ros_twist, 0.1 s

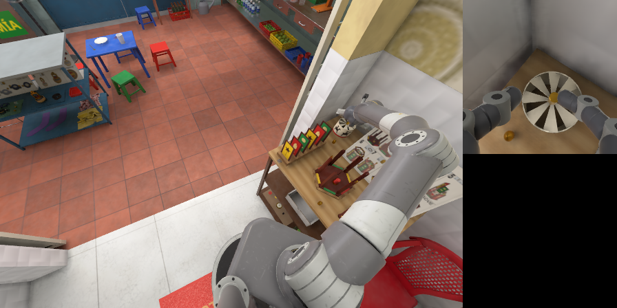R 955 -130 141, 66 -4 -75, -6 -100 0, 42, tips 0 -34 176, 30 122 159, 0 31 178, -30 125 157. Base. Camera 23 184 924, 47 22 -86, 41 -91 -1

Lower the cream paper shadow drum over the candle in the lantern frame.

twist: {linear: {x: 0.020, y: -0.058, z: -0.030}, angular: {x: 0.00, y: 0.00, z: 0.00}}
gripper: {position: 0.042}
thumb: {thumb_x: 0.000, thumb_y: 0.000, thumb_z: 0.000}
index: {index_x: 0.000, index_y: 0.000, index_z: 0.000}
middle: {middle_x: 0.000, middle_y: 0.000, middle_z: 0.000}
ring: {ring_x: 0.000, ring_y: 0.000, ring_z: 0.000}
cmd_vel: {linear: {x: 0.000, y: 0.000}, angular: {z: 0.00}}
